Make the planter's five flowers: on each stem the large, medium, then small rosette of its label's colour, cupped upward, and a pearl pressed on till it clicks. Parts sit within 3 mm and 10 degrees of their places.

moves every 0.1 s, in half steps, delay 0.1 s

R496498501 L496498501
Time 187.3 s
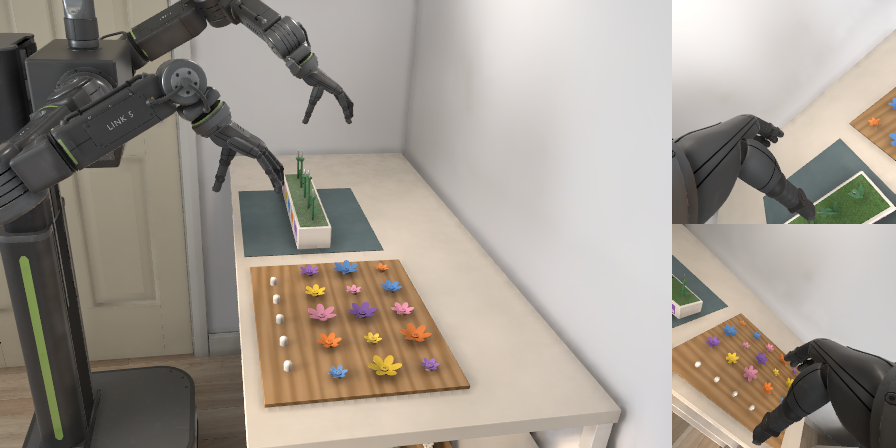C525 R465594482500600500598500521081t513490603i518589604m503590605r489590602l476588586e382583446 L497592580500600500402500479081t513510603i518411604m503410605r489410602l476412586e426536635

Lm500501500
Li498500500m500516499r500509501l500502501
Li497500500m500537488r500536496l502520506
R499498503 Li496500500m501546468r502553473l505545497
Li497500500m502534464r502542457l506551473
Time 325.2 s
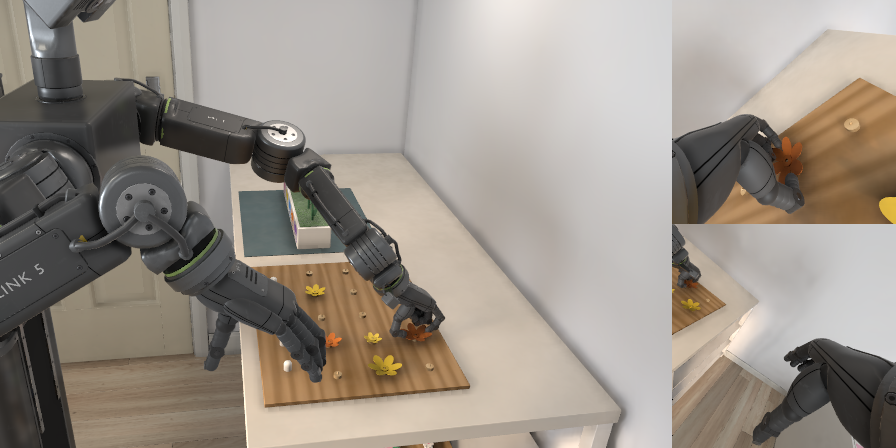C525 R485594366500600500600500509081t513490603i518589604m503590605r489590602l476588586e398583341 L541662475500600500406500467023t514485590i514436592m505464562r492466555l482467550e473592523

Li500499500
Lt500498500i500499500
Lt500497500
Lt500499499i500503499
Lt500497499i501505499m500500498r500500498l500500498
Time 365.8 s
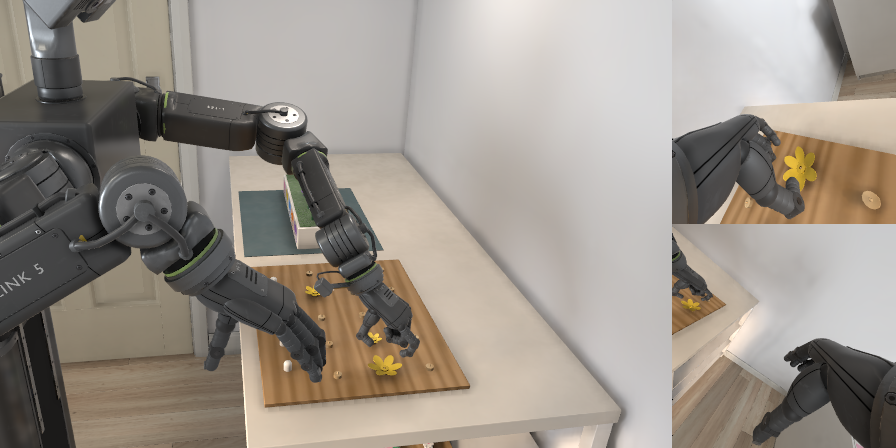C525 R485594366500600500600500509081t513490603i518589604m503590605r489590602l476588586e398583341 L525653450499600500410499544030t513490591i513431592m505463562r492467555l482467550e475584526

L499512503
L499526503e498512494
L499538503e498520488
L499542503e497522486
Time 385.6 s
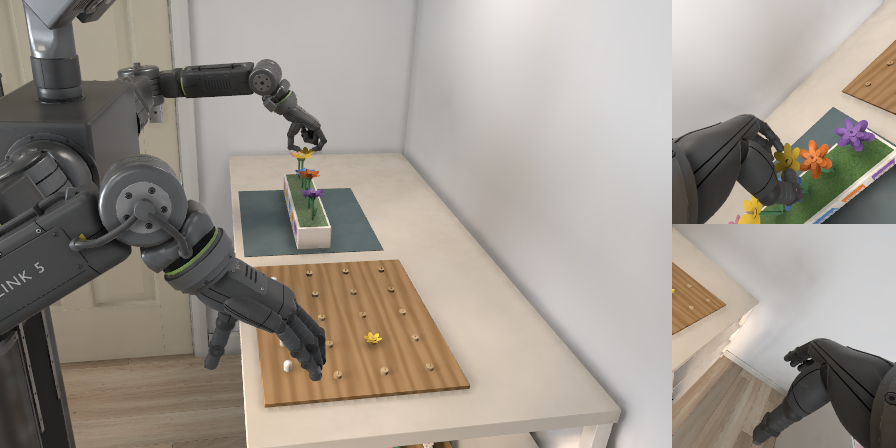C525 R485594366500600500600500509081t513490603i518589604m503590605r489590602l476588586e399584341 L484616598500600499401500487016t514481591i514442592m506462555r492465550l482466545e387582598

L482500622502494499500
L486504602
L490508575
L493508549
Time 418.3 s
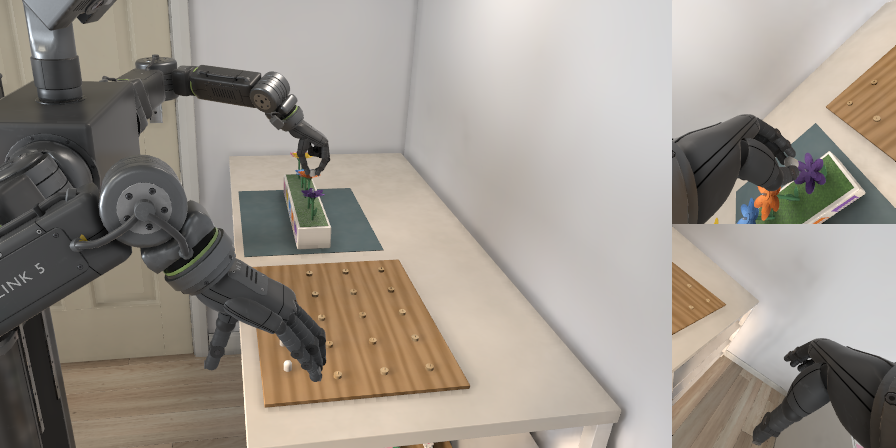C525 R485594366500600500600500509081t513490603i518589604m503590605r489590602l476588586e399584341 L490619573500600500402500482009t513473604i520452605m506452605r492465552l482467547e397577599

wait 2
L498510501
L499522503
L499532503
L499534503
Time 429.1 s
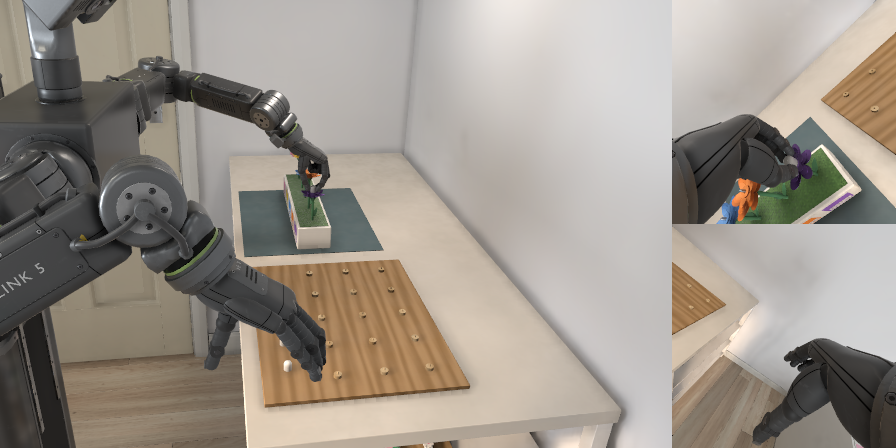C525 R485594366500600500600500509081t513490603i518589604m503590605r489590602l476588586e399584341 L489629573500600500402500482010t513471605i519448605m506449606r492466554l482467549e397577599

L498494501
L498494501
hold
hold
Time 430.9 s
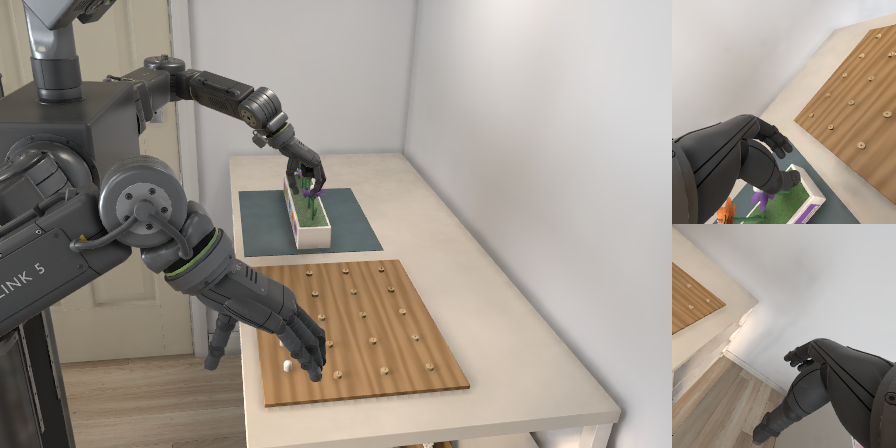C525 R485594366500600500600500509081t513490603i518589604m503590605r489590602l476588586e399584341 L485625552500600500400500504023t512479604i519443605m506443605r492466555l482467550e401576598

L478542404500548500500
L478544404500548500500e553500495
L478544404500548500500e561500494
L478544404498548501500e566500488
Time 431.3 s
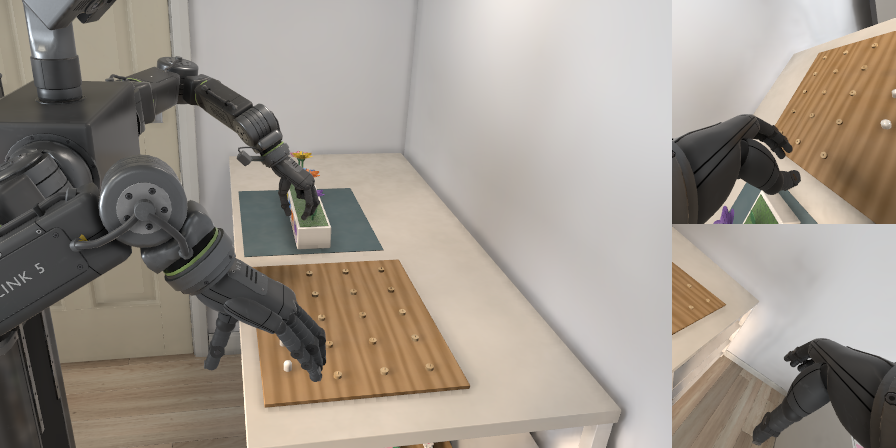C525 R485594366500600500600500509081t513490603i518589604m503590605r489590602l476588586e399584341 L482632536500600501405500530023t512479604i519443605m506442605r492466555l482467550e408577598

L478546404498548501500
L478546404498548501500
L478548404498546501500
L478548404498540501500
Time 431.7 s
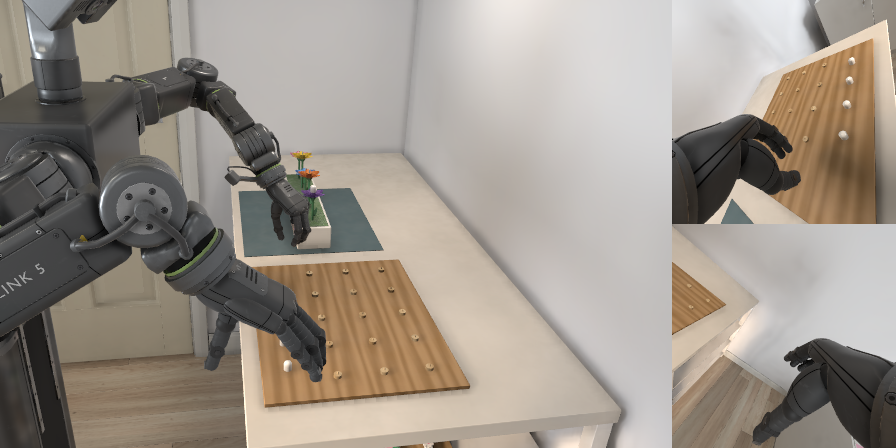C525 R485594366500600500600500509081t513490603i518589604m503590605r489590602l476588586e399584341 L479640521500600501416499554023t512479604i519443605m506442605r492466555l482467550e419577596

L479552408498532501500
L481548420500522500500
L485544436499514498500
L489534455499508498500
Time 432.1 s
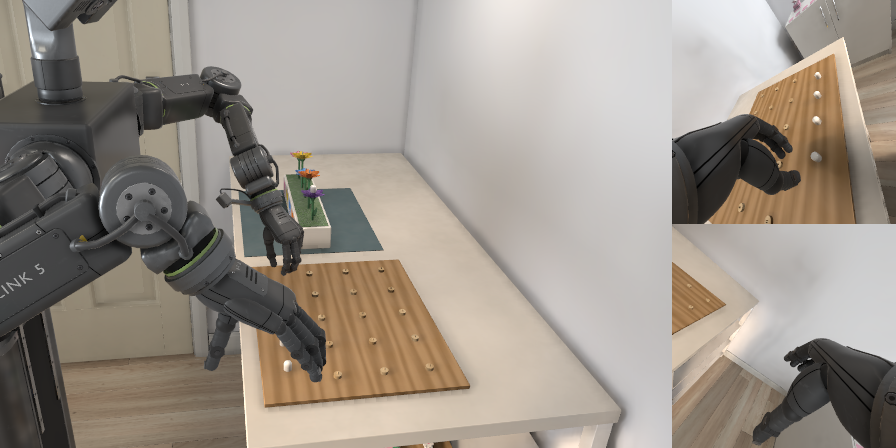C525 R485594366500600500600500509081t513490603i518589604m503590605r489590602l476588586e399584341 L476648507499600501427499568023t512479604i519443605m506442605r492466555l482467550e432581590

L493524473
hold
hold
L498500501
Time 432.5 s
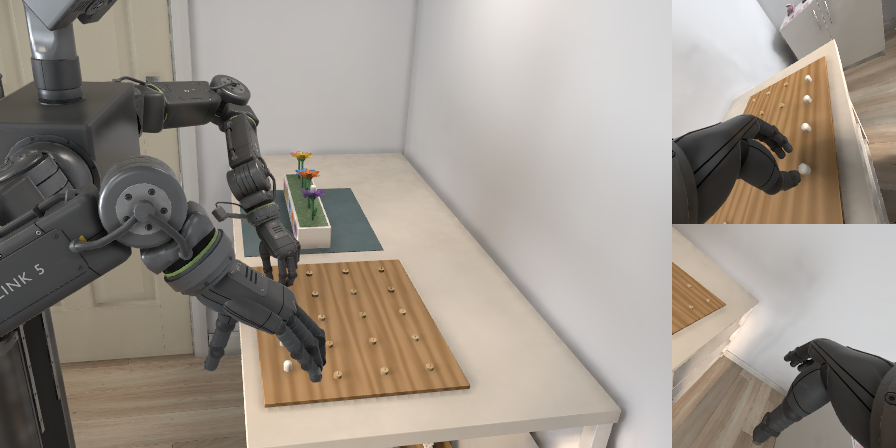C525 R485594366500600500600500509081t513490603i518589604m503590605r489590602l476588586e399584341 L475652502500600500428500570024t512479604i519443605m506442605r492466555l482467550e437585587

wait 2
L497512503e503500497
L497526503
L497540503
L496544501
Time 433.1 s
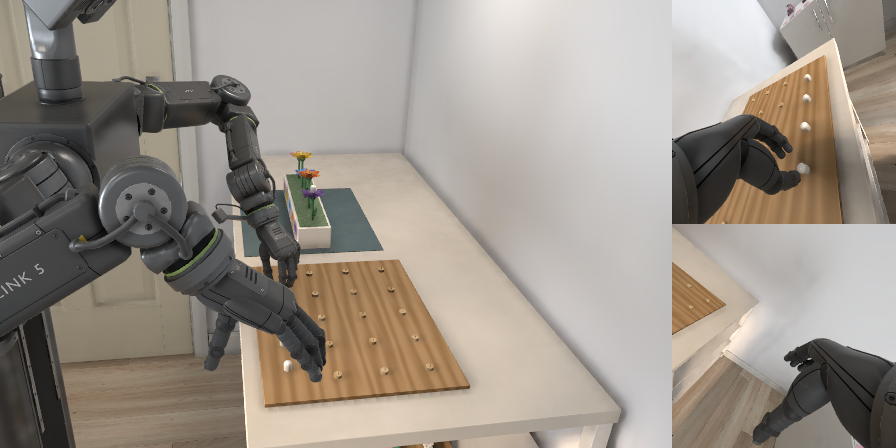C525 R485594366500600500600500509081t513490603i518589604m503590605r489590602l476588586e399584341 L475653502500600500428500570024t512479604i519443605m506442605r492466555l482467550e438586587

L498538501
L498530501
hold
hold
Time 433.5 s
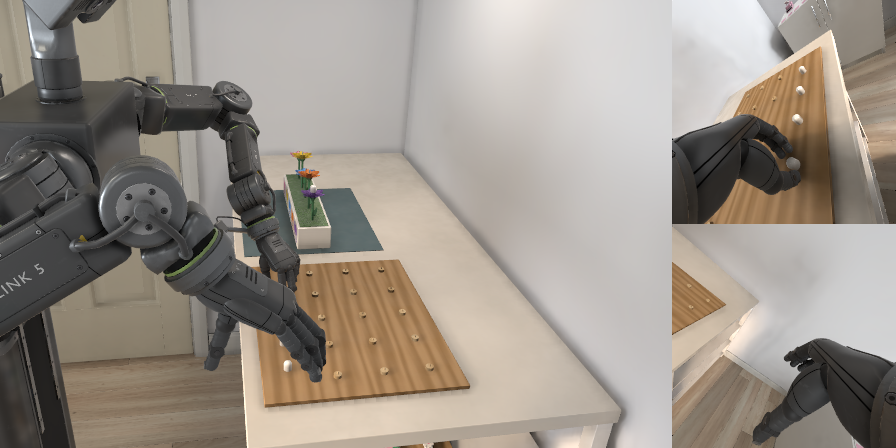C525 R485594366500600500600500509081t513490603i518589604m503590605r489590602l476588586e399584341 L475660502500600500428500570024t512479604i519443605m506442605r492466555l482467550e438589586

hold
hold
Lt500497500i500503500m500503500
Lt500495500i500505500m500505500
Lt500495500i500505500
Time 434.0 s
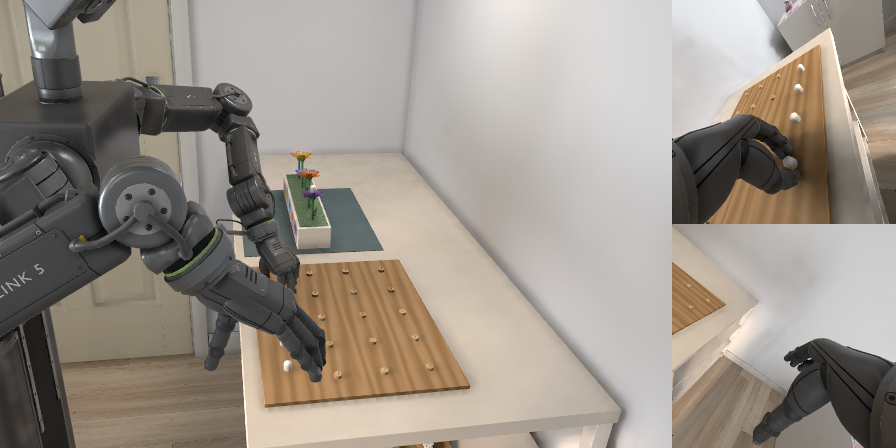C525 R485594366500600500600500509081t513490603i518589604m503590605r489590602l476588586e399584341 L475661502500600500428500570021t512477604i520444606m506444605r492466555l482467550e438590586

Lt500496500i500506500m500505500
Lt500496500i500506500m500505500
Lt500496500m500505500
Lt500499500i500501500m500501500
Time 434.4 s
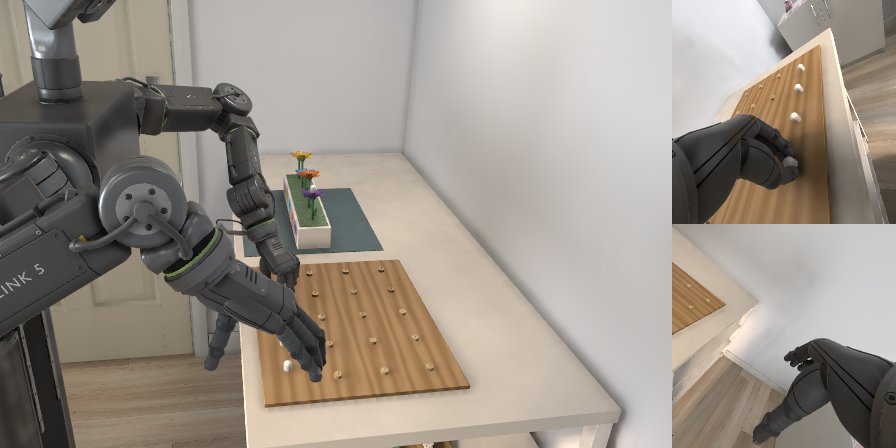C525 R485594366500600500600500509081t513490603i518589604m503590605r489590602l476588586e399584341 L475661502500600500428500570010t513473605i520451606m506450605r492466555l482467550e438590586

Lt500497499i500501499r500500499l500500499
Lr500500498
Lt500495499i500503499m500503499l500500498
hold
L499494503
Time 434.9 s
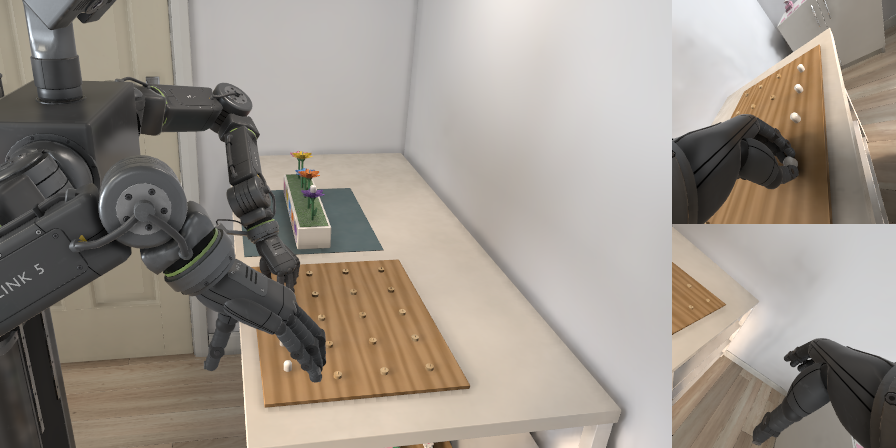C525 R485594366500600500600500509081t513490603i518589604m503590605r489590602l476588586e399584341 L475661502500600500428500570009t512472604i520451605m506450606r492466554l482467549e438590586

L499486504
L500470513
L500456525500498500500
L501440548500494500500
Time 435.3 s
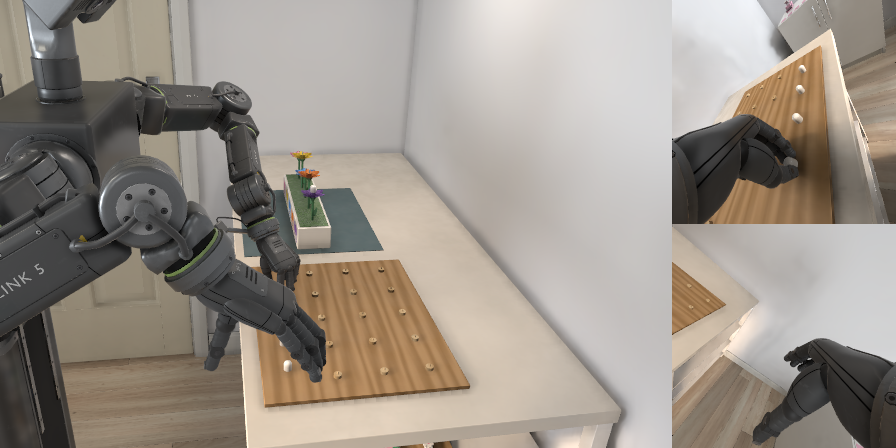C525 R485594366500600500600500509081t513490603i518589604m503590605r489590602l476588586e399584341 L475659503500600500428500570008t512472605i520452605m506450606r492466553l482467548e438589586

L503428571500488500500
L505422595500480500500
L505422614500472500500
L507424626500466500500
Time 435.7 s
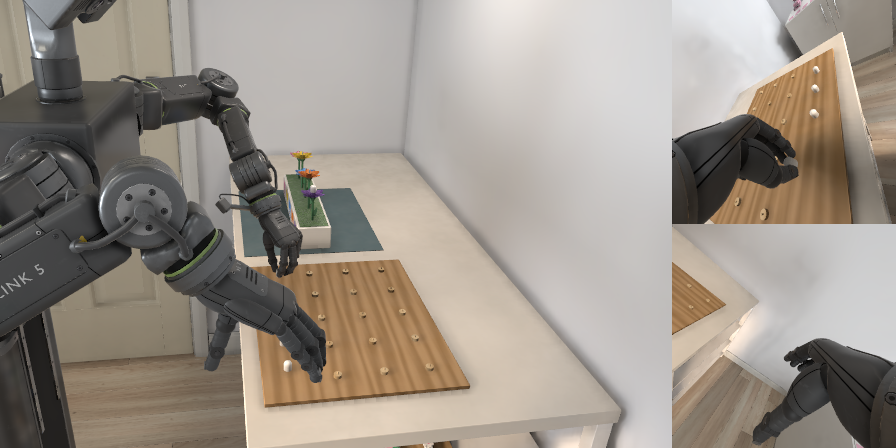C525 R485594366500600500600500509081t513490603i518589604m503590605r489590602l476588586e399584341 L476649512500600500425500566008t512472605i520452605m506450606r492466553l482467548e428582592

L507426633500460500500
L508428635500456500500
L508430637500454500500t501496499r500500499
L508430637501454502500
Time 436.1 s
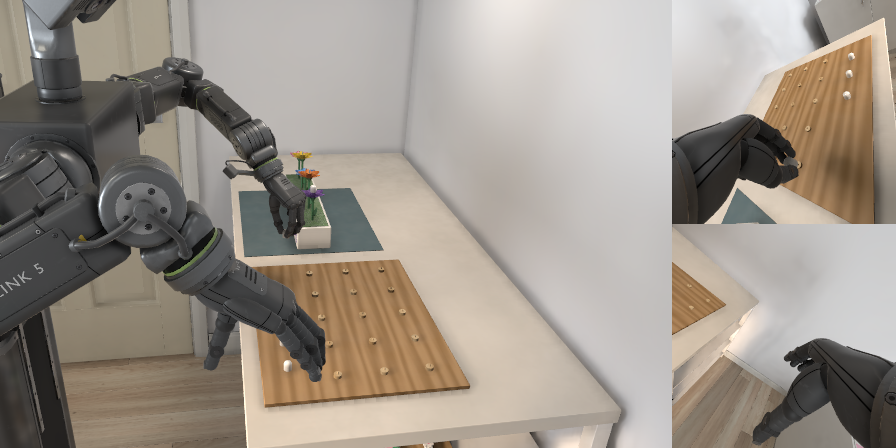C525 R485594366500600500600500509081t513490603i518589604m503590605r489590602l476588586e399584341 L478637532500600500413500549008t512472605i520452605m506450606r492466553l482467548e407578598

L507432639501454502500
L507436639501454502500e426510493
L508442643502454499500e441514493
L507452645502454499500
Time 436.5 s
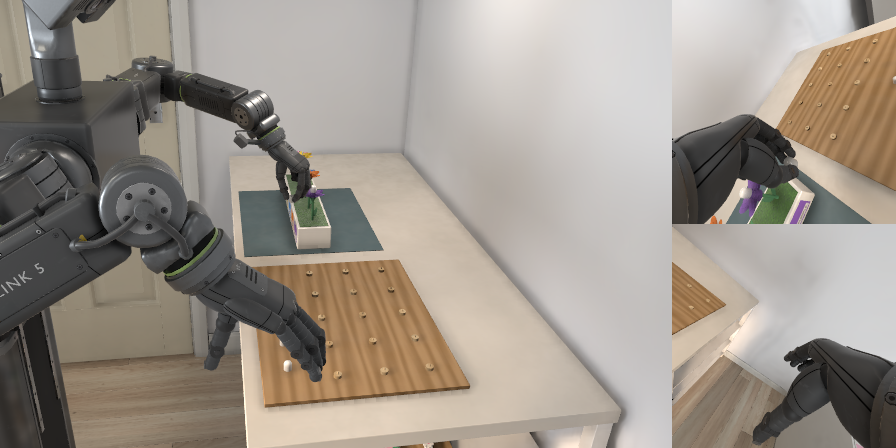C525 R485594366500600500600500509081t513490603i518589604m503590605r489590602l476588586e399584341 L479626554500600500403500526008t513472605i520452605m506451605r492466552l482467548e392578598

L508462649502454499500
L508472649500456500500
L508480649500458500500
L509490645503464501500
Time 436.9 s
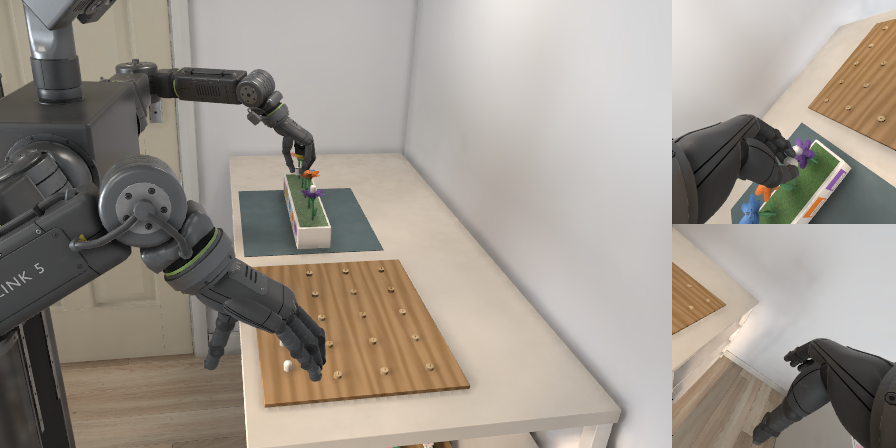C525 R485594366500600500600500509081t513490603i518589604m503590605r489590602l476588586e399584341 L481619577500600499400500501008t513472605i520452605m506451605r492466552l482467548e385579597

L508498635503472501500
L507504616503482501500
L506510593502488499500
L503512564
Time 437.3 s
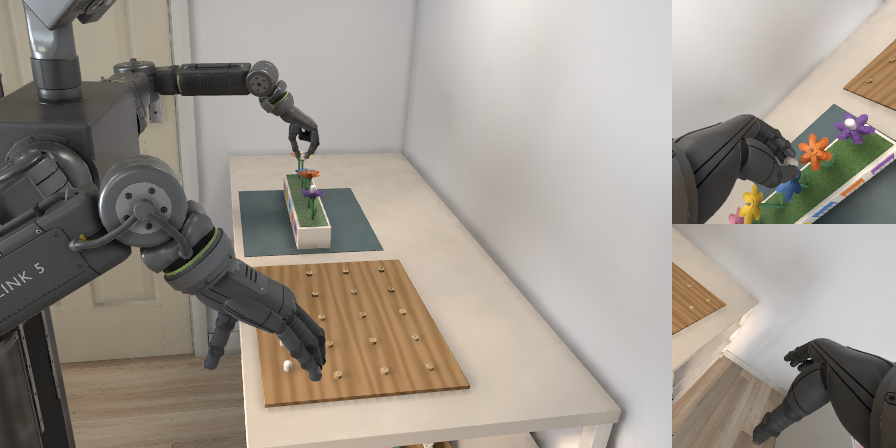C525 R485594366500600500600500509081t513490603i518589604m503590605r489590602l476588586e399584341 L483618599500600499401500485008t513472605i520452605m506451605r492466552l482467548e385579597

L501510540
L500506519
hold
hold
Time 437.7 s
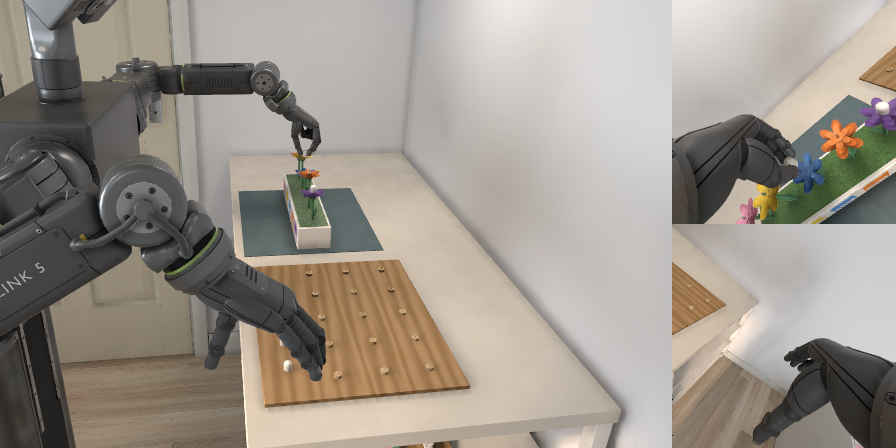C525 R485594366500600500600500509081t513490603i518589604m503590605r489590602l476588586e399584341 L483619607500600499402500482008t513472605i520452605m506451605r492466552l482467548e386579598

hold
hold
hold
hold
L497498499
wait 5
L499508498
L499520498
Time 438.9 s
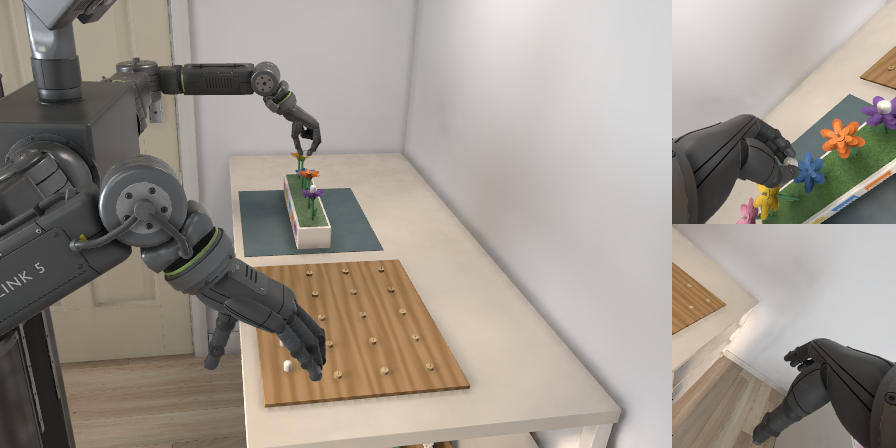C525 R485594366500600500600500509081t513490603i518589604m503590605r489590602l476588586e399584341 L483620608500600500402500482008t513472605i520452605m506451605r492466552l482467548e386579598

L499530498
L500534500
L500530500e501508497
L498524501
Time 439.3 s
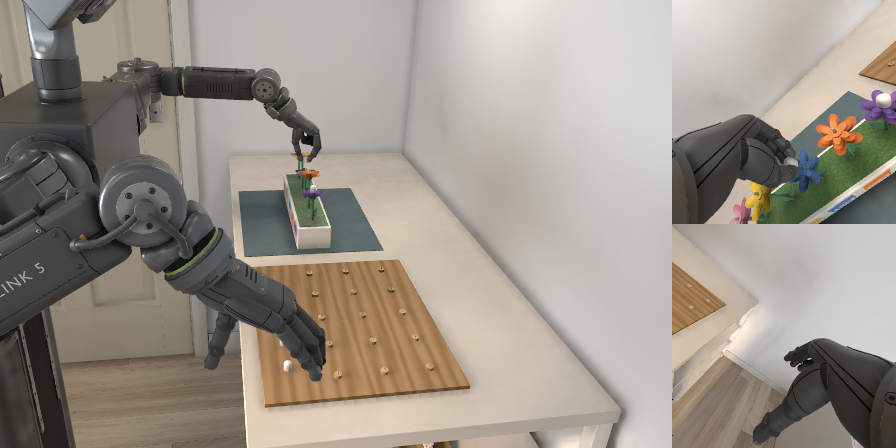C525 R485594366500600500600500509081t513490603i518589604m503590605r489590602l476588586e399584341 L484624607500600500402500482008t513472605i520452605m506451605r492466552l482467548e386579598

L498516501
L497512499
L497508499
L497506499
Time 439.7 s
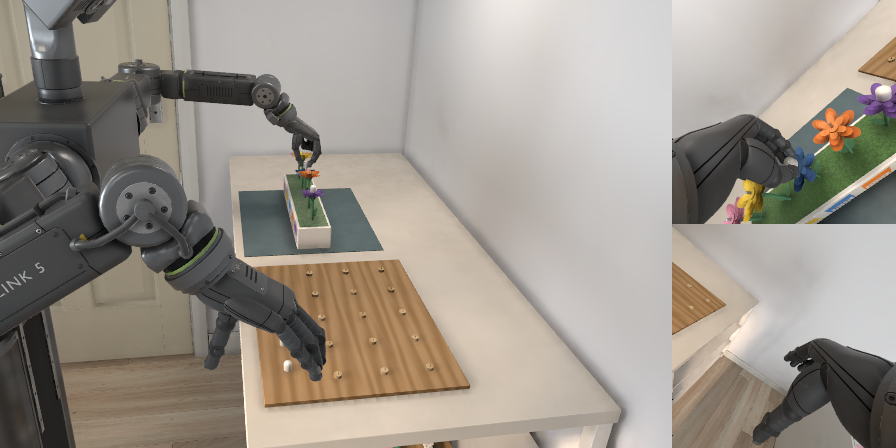C525 R485594366500600500600500509081t513490603i518589604m503590605r489590602l476588586e399584341 L484627608500600500402500482008t513472605i520452605m506451605r492466552l482467548e386580598

L497504499
L498504501
hold
hold
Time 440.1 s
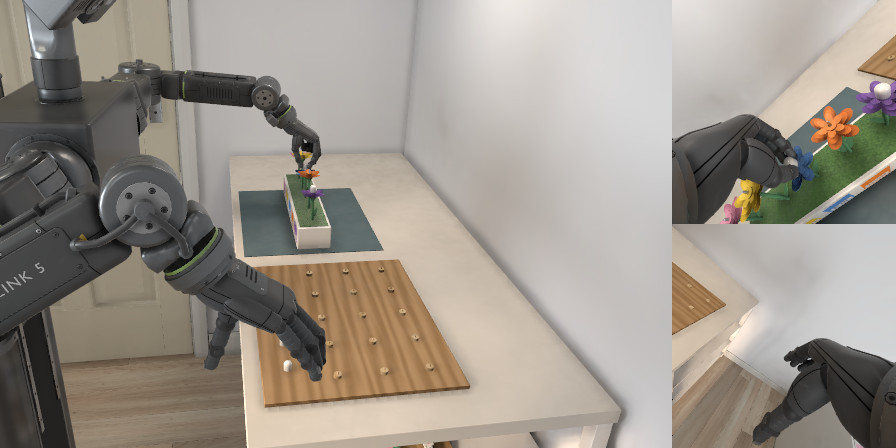C525 R485594366500600500600500509081t513490603i518589604m503590605r489590602l476588586e399584341 L484628607500600500402500482008t513472605i520452605m506451605r492466552l482467548e386580598

L499500498
hold
hold
hold
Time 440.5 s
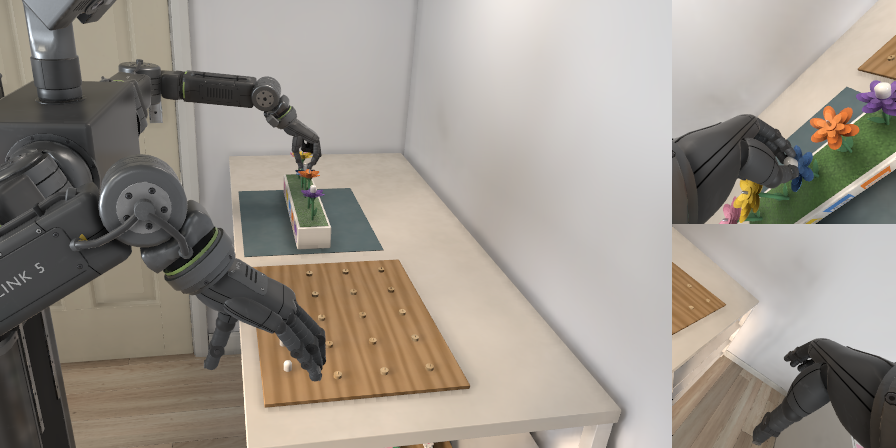C525 R485594366500600500600500509081t513490603i518589604m503590605r489590602l476588586e399584341 L484628607500600500402500482008t513472605i520452605m506451605r492466552l482467548e387580598

Lt500498500i500501500m500501500
Lt500501500i500499500m500501500
Lm500499500
Lt500501500i500498500m500498500
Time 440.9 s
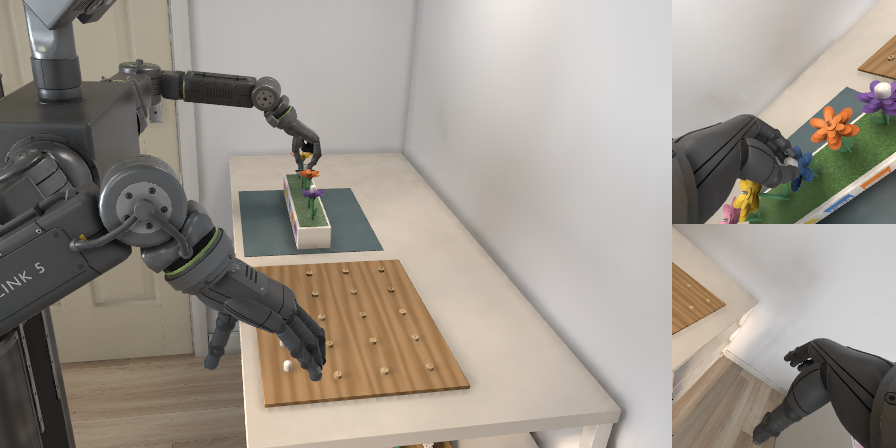C525 R485594366500600500600500509081t513490603i518589604m503590605r489590602l476588586e399584341 L484628607500600500402500482010t513473605i520451606m506450606r492466552l482467548e387580598

Lt500502500i500497500m500497500
Lt500503500i500497500m500497500
Lt500504500i500495500m500495500r500500501l500500501
Lt500502500m500497500r500500502
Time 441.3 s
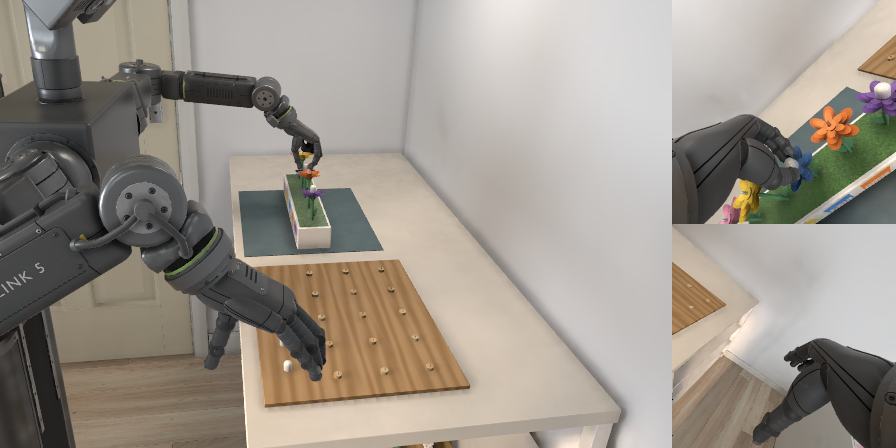C525 R485594366500600500600500509081t513490603i518589604m503590605r489590602l476588586e399584341 L484628607500600500402500482016t513476605i520448605m506447606r492466552l482467548e387580598

Ll500500501
Lr500500502l500500501
Ll501500501
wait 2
L498496501
L498492501
L496488499
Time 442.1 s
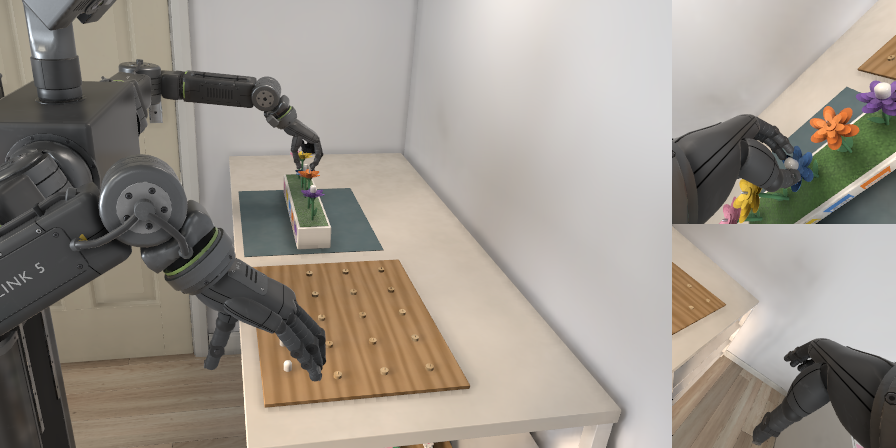C525 R485594366500600500600500509081t513490603i518589604m503590605r489590602l476588586e399584341 L484628607500600500402500482020t513477605i520445605m506445606r492466555l482467550e387580598

L496486499
L495484497
hold
L496492499
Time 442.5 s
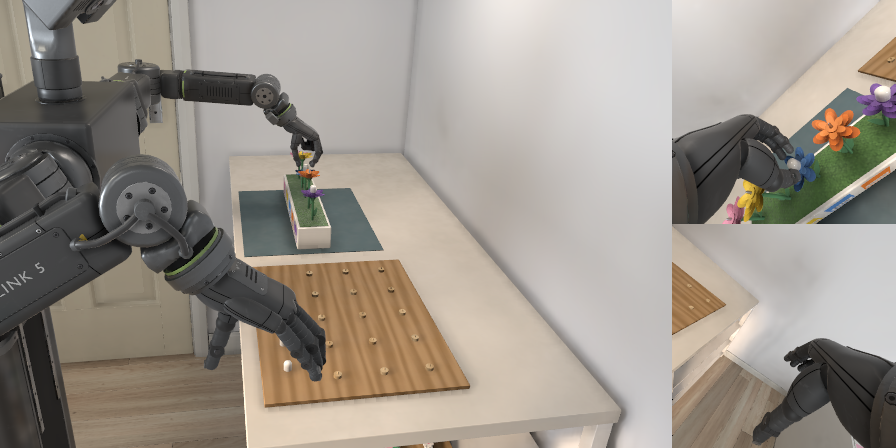C525 R485594366500600500600500509081t513490603i518589604m503590605r489590602l476588586e399584341 L483627607500600500402500482020t513477605i520445605m506445606r492466555l482467550e386580598

hold
L498496501
hold
hold
Lt500495500i500503500m499504500
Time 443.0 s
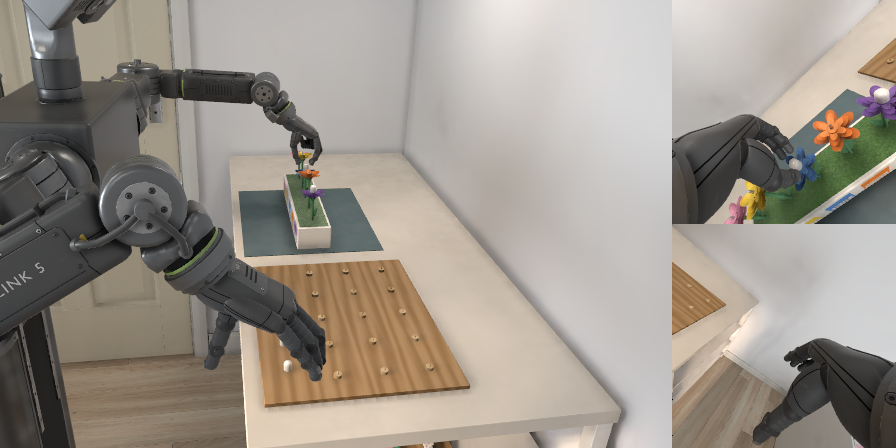C525 R485594366500600500600500509081t513490603i518589604m503590605r489590602l476588586e399584341 L483626607500600500402500482020t513477605i520445605m506445606r492466555l482467550e386580597

Lt500493500i500506500m499506500
Lt500493500m500506500
Lt500493499i499506499m500506499
Lt500493499i499506499m500506499
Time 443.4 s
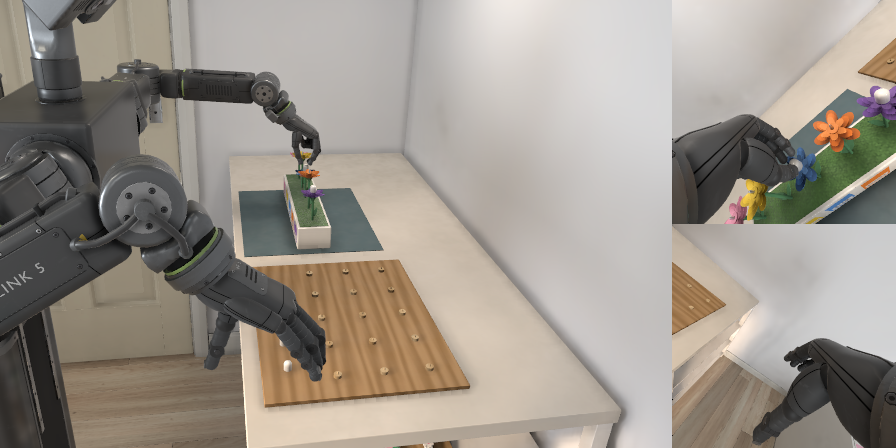C525 R485594366500600500600500509081t513490603i518589604m503590605r489590602l476588586e399584341 L483626607500600500402500482007t513470605i520450606m505451606r492466555l482467550e386580597

Lt500494500i500505500m500506500
Lt500496500i500504500m500505500
L497500499t500498500i500503500m500501500
Lt500494498i499503499m500503498
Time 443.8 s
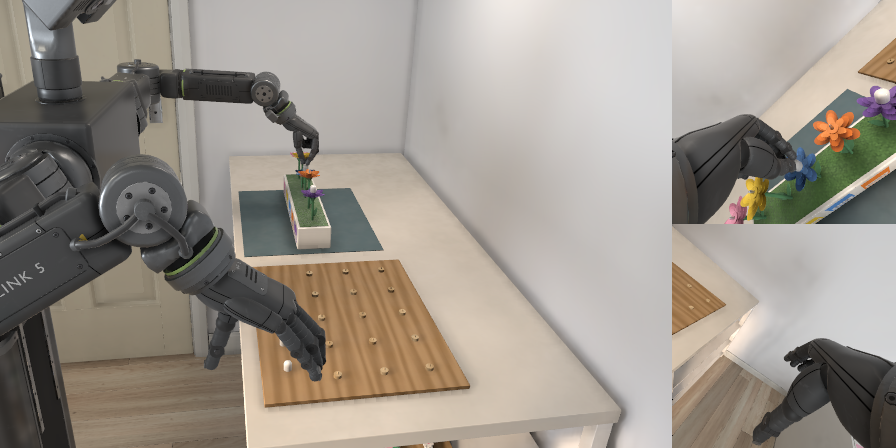C525 R485594366500600500600500509081t513490603i518589604m503590605r489590602l476588586e399584341 L483626607500600500402500482000t513465605i520456605m505457606r492466555l482467550e386580597

Lt501489496i499504498m499505497r500500498l500500498
Lt501491497
L498500501t500495498i500501499m500503499r500500497l500500498
L498502501l500500498
L497504499i499502500r499500498
L497506499r499499498l500499499
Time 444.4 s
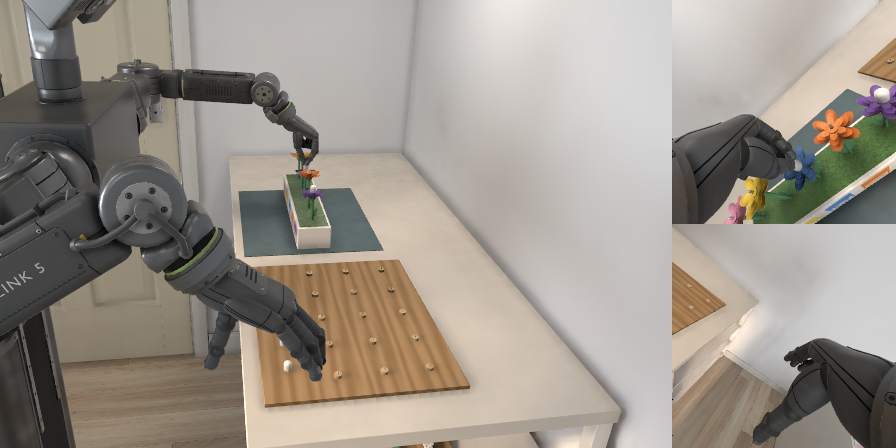C525 R485594366500600500600500509081t513490603i518589604m503590605r489590602l476588586e399584341 L483626607500600500402500482000t513463604i520456605m505457605r492466552l482467547e386580597

L497508499
L497512499
L497518499t501493498i500503499
L497522499t501491497i499504498m500503499
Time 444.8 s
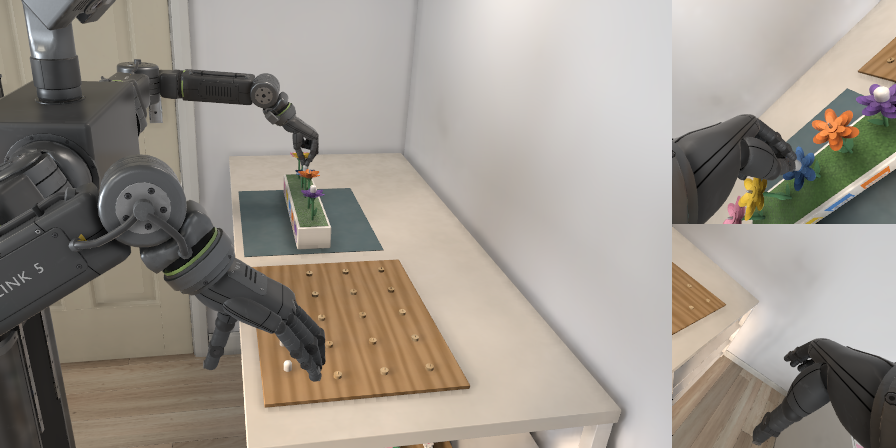C525 R485594366500600500600500509081t513490603i518589604m503590605r489590602l476588586e399584341 L483627607500600500402500482000t513464604i520456605m505459604r491465551l482466546e386580597

L498524501
L498528501l500500499
L498528501t500489496r500499498
L499528503t500488495i499505498m500501500l500500498
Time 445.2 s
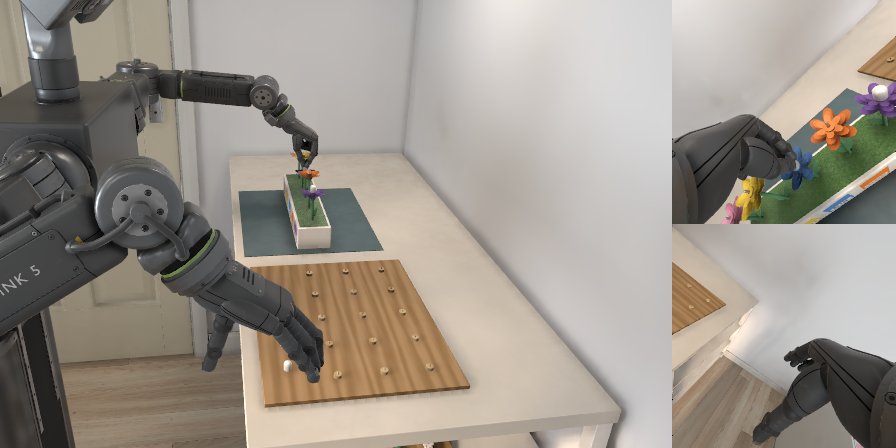C525 R484594365500600500600500509081t513490603i518589604m503590605r489590602l476588586e399584341 L483627607501600500402501482000t514464605i520456605m505462602r491465550l482466545e386579598

Lt500487495i499506498m500501500r500499498l500499498
L499526504
L499518504t500489496i498505498r500500499
L501510504
